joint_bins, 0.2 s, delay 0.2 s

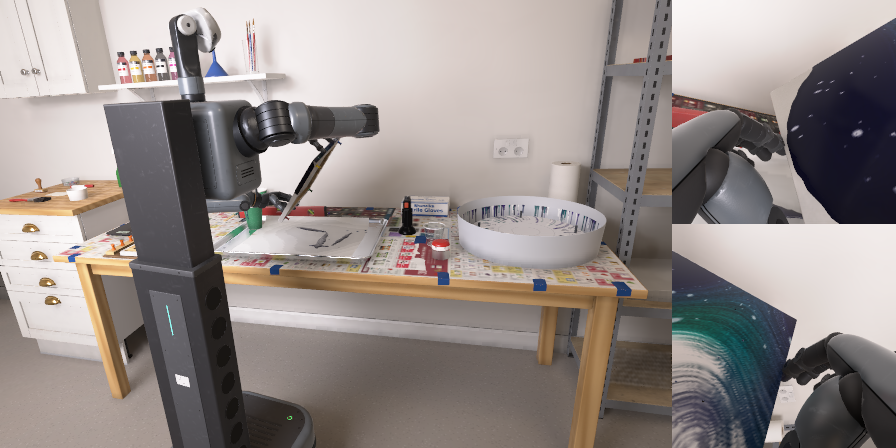R joints 74 51 -76 122 21 -115 62, 571 -146 394, 23 -69 -69, 96 5 27, 96, tips 17 -11 121, 28 96 126, 6 107 125, -18 107 121. L joints 11 35 -41 97 24 -13 77, 597 52 134, 18 -85 -49, -98 -16 -9, 96, tips 16 10 121, 28 -98 125, 6 -107 125, -18 -107 121. Torso joints 721. Base. Camera -865 -798 603, 87 39 -31, 39 -92 -6

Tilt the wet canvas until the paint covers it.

127 129 128 128 128 129 128 248 128 128 128 128 129 128 128 128 128 128 128 128 128 128 128 128 128 128 128 250 128 128 128 128 128 128 128 128 128 128 128 128 128 128 128 128
